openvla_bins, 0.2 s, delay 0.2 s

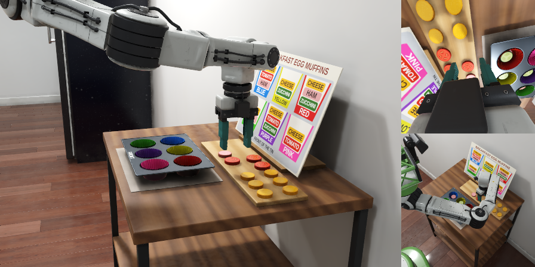R 87 24 1110, -1 95 30, -96 8 -28, 52. Base. Camera 442, 0 -95 -31

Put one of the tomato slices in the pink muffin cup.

146 135 131 128 128 128 141 128 128 128
